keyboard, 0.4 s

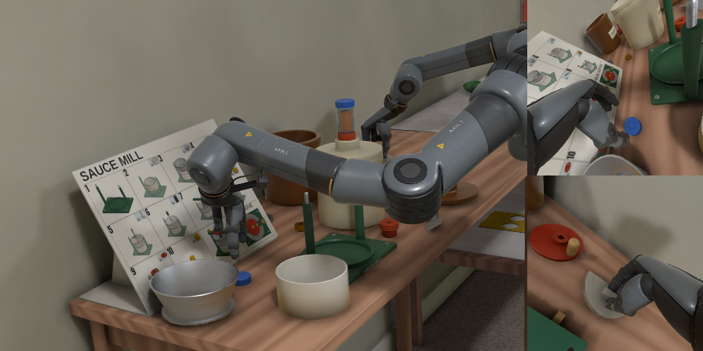R 264 622 2164, 6 100 -5, -80 7 60, 14, tips 17 30 124, 25 61 125, 6 61 125, -13 40 67. L -107 577 1461, 0 100 0, -5 0 -100, 57, tips 17 -10 124, 27 -83 125, 6 -84 124, -13 -40 67. Camera 660, -3 29 96, 100 9 0

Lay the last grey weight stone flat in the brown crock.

R> x14 thumb 1 14 -4 index 0 -6 -2 middle 0 -6 -3 ring 0 0 -2
